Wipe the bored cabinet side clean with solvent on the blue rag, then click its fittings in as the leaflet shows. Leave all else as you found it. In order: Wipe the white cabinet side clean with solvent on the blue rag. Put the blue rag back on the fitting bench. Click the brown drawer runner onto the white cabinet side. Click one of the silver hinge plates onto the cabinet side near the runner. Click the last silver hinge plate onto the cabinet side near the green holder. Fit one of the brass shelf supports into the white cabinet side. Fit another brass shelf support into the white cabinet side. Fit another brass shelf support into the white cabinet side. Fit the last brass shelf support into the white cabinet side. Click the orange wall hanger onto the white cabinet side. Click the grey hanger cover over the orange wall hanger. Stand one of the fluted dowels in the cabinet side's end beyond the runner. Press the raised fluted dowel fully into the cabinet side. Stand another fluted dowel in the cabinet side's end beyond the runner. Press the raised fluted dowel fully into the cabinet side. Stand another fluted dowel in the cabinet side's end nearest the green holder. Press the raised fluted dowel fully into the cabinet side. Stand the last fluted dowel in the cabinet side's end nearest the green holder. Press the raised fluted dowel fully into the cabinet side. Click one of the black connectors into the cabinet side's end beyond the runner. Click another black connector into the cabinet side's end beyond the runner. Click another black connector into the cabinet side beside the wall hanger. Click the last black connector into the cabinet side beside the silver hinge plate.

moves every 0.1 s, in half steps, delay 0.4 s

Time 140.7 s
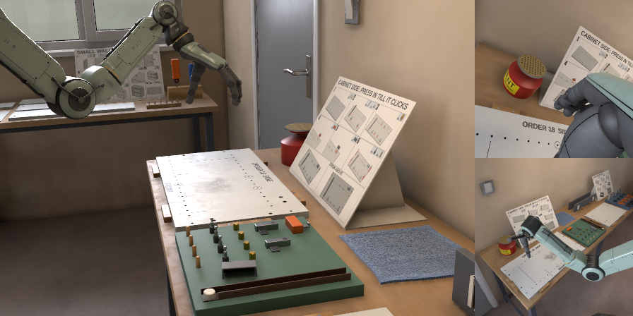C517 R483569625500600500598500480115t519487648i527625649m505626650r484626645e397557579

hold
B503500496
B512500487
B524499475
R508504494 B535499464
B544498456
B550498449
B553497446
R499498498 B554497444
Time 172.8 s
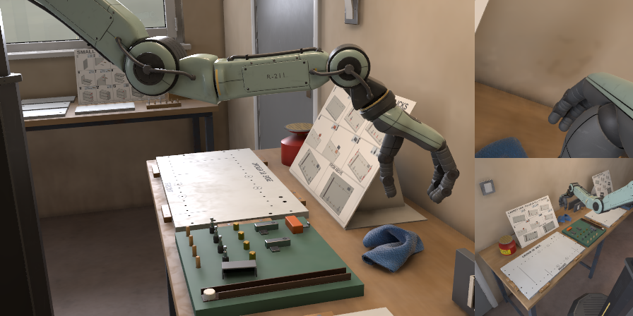C517 R580589481499600499599501486055t519519649i527593650m505594650r484593645e465530496

Rt500478500i502520501m502520501r501464476
Rt501476499i503525498m503527500r502458452
Rt500480497m502522498r503471448
Ri502510498r502490464
Rr501499486
Rr500500493
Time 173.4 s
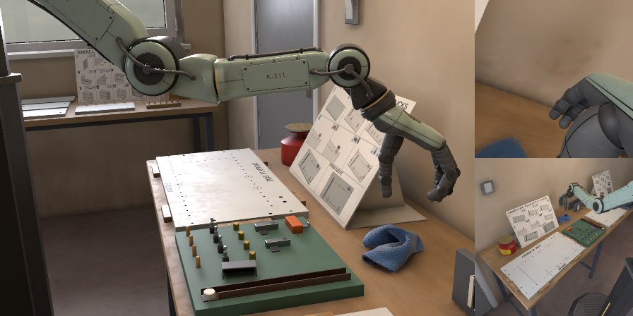C517 R580589481499600499599500486079t519507650i528607652m506603651r483576638e465530496

Rr500501495
hold
Rt500502501i499500500m500499500
R489500495500492500500t500509501i500497500m500495500
R474500486500478500500t500512501i500493500m500492500
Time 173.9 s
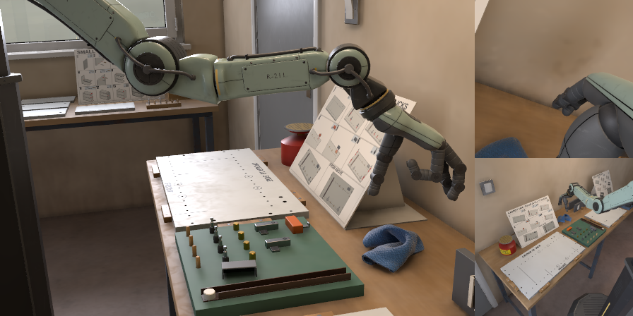C517 R580589481499600499599500486115t519487647i531625649m508625649r487548584e465530496

R462502480500470500500t500513500i500491500m500490500
R460504476499466498500t500511500i500490500m500490500
R457506476500466500500t500510500i500490500m500489500
R457506476498466501500t500511500i500490500m500489500
R458504478498466501500t500511500i500490500m500489500
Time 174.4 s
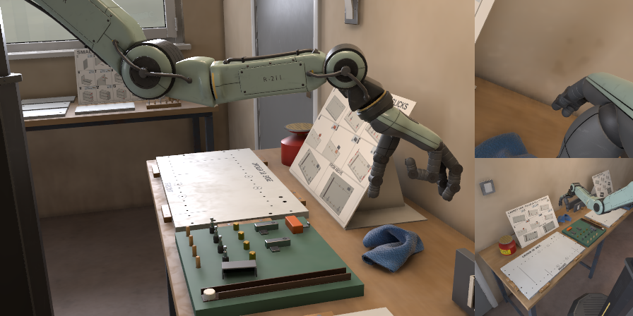C517 R577589480499600499600501493106t519496649i531620650m508621649r487548580e462532494

R458506478500466500500t500511500i500490500m500489500
R457506476500464500500t500510500i500489500m500489500
R457504476500464500500t500509500i500489500m500489500
R458504478500466500500t500508500i500489500m500489500
R458506478498466501500t500508500i500489500m500490500
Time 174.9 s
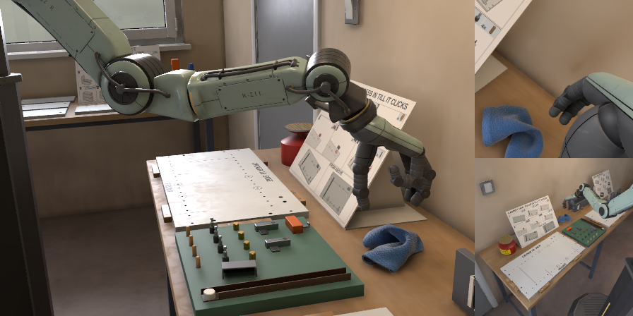C517 R566591474501600497597500526072t519513649i530604650m508603649r487548580e455538488

R457506476498466501500t501506499i500496499m500497499r500500499
R457504476500466500500t500498500i500499500m501500500r500500501
R457504476500464500500t500499500i500498500m500498500r500500501
R457506476498464501500t500502500i500499500m500499500r500500501
R458506478499466503500t501517496i499493498m499493498r500500497
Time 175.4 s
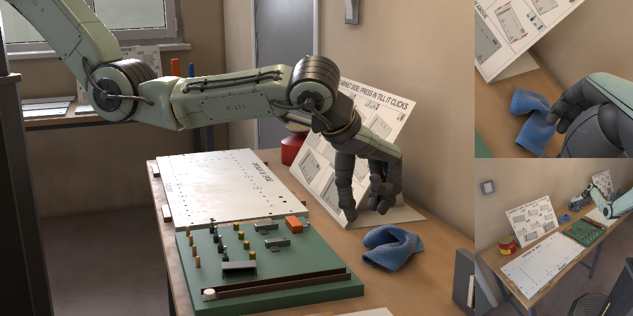C517 R554592467503600496582500557040t519527649i530586650m508586650r487548580e451539482

R457504476501466502500t500501500i500499500m500500501r500500499
R457504476500466500500t500501500i500499500m500499500
R457506476500466500500t500507499i500496500m500496499r500500498
R458506478500464500500t500496501i500501501m500501501r500500501
R457504476498466501500m500502501
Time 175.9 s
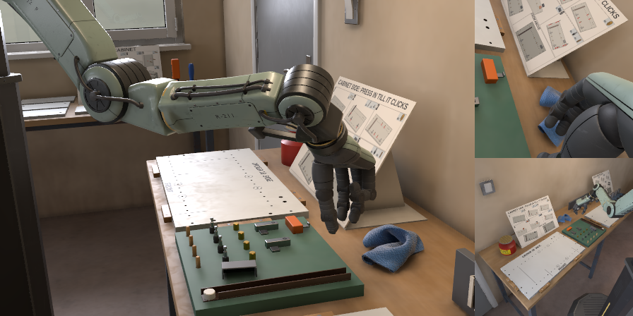C517 R542594460505600496558500581031t520532648i530582649m508583649r487548580e450538476

R457504476498466501500
R457504476500466500500
R457504476500466500500t500499500
R458504478500464500500
R460506476500464500500
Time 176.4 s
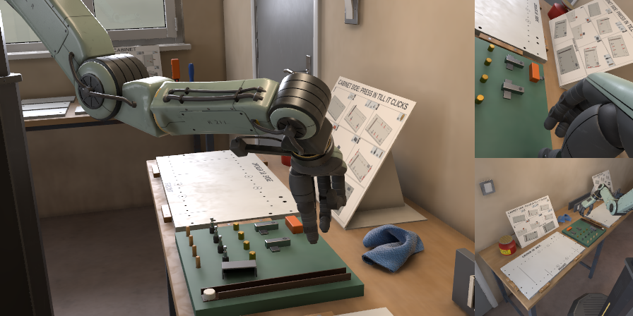C517 R530595454508600498528500596030t520533648i530581650m508582650r487548579e450535470

R459506475500466500500
R465512480498472501500
R478522489498482501500
R488520493498492501500
hold
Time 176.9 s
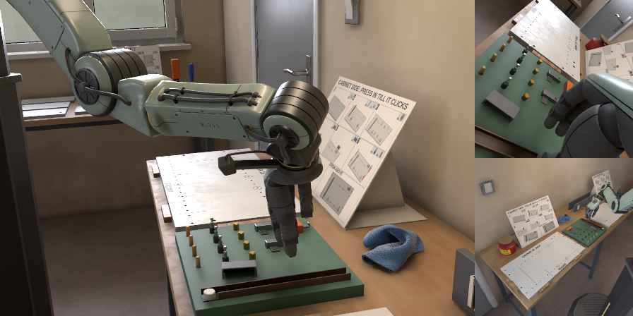C517 R518596447510599501494499600034t520530648i530582650m508583650r487548580e450533466

hold
R501504502500500500500
R507524503
R509544503
R507552503
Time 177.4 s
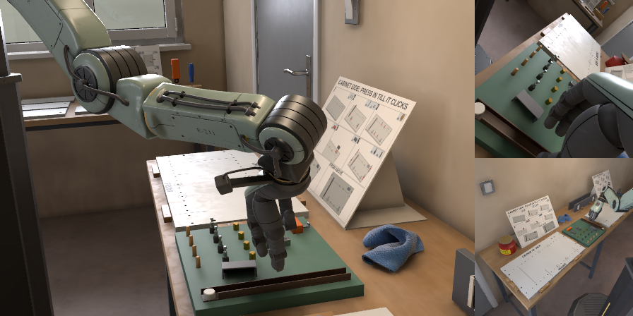C517 R513600444510599502479500598034t520530648i530582650m508583650r487548580e450532464

R503548501
R500528500
hold
hold
Ri501500500
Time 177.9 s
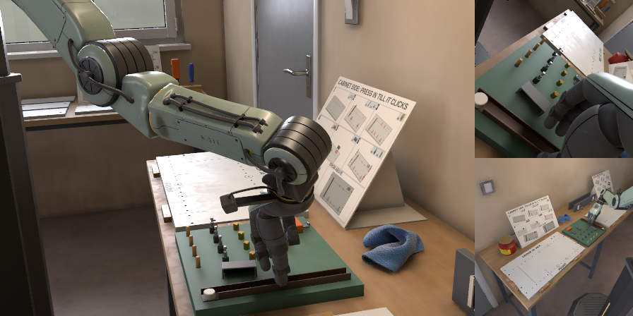C517 R514609444510600502479500598034t520530648i530582650m508583650r487548580e453528463

Rt500501500i501498500m500499500
R500502500t500504500i500495500m500495500
R500500500i500494500
Rt500504500i500494500m500495500
R498500501500498500500t500503500i500494500m500495500
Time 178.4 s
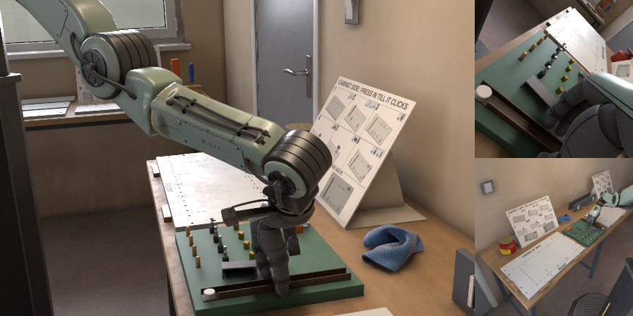C517 R514612444510599502479500598034t520530648i530582650m508583650r487548580e455526461

Rt500503500i500494500m500495500
Rt500503500i500496499m500495500
Rt500504500i500499499m501500500
Rt500502499i499496499m500499499
R501500497t500507498i499493498m500496498r500500498
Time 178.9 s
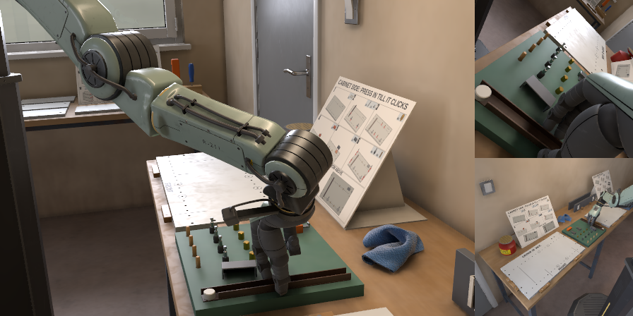C517 R514612445510599502478500598023t520534648i531576650m508576650r487548580e455526462

Rt501512497i499490498m499492497r500500496
Rt501513496i499490497
Rt501513496i498490497r500500496
Rm500493497r500500497
Rr500500497
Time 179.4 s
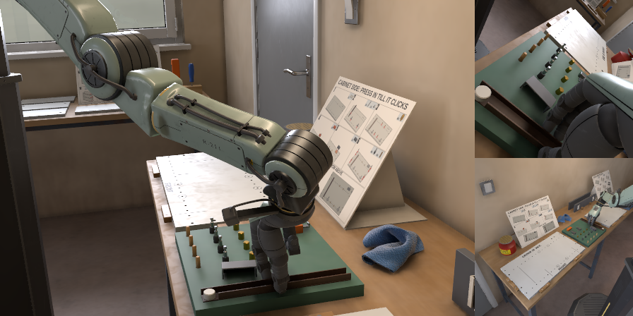C517 R514612445510599503478500598018t520537648i531574650m508574650r487548579e455526462

R501496497r500501497
R500486500
R501466502r500501497
R501444502
R506440520500504500500i499491497r500501497
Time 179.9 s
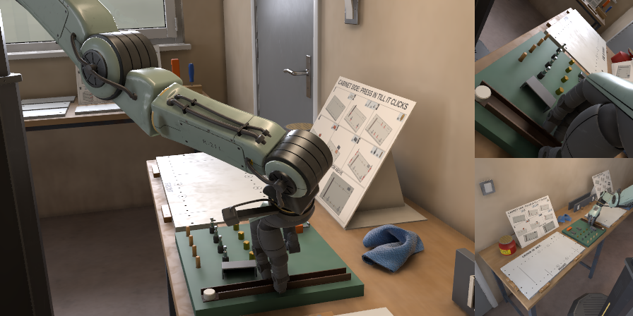C517 R514612445510599503478500598017t520537648i531573650m508573650r487548573e455526462

R519452553501514502500
R526470581501520502500
R528488595500522500500r500501499
R521500602500522500500
R509504603503516501500
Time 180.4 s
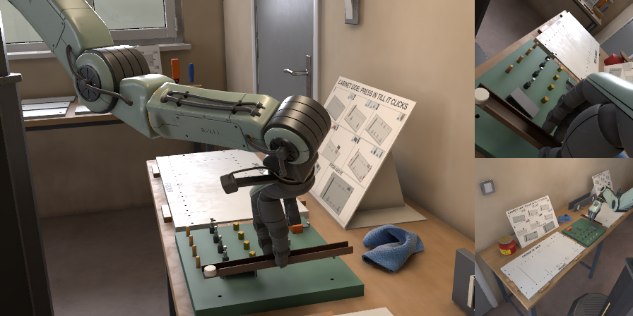C517 R515600448510599502481500598017t520536648i531572650m508573649r487550569e451532465

R497504603503510501500
R487504603
R480504603
R475504602502498499500
R471504600502496499500
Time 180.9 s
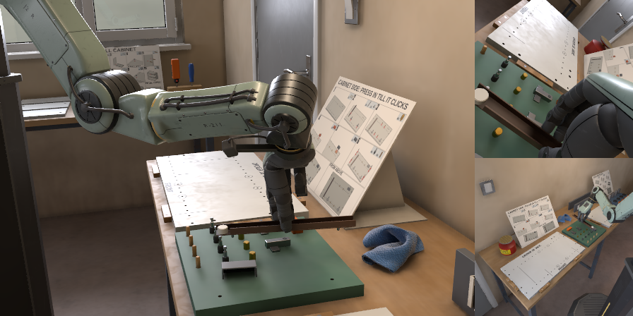C517 R520598475509600500499500600017t520536648i531572650m508573649r487551567e444543480

R469504596502494499500
R469504596503494501500
R469504596503496501500
R469504596502496499500
R469504596500494500500
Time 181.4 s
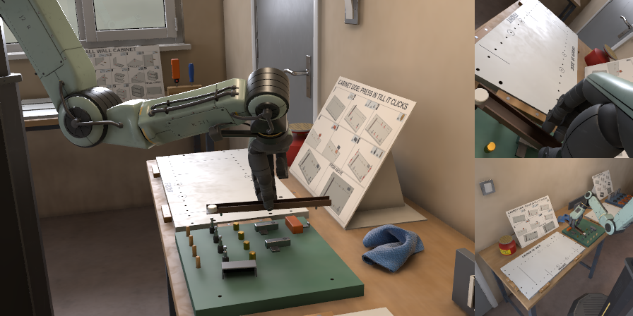C517 R513599503510599500498501600017t520536648i531572650m508573649r487551567e433553495

R467502597501494502500
R469502596503494501500t502514496m499494498
R469504596503494501500
R470504598503494501500
R470502598502494499500
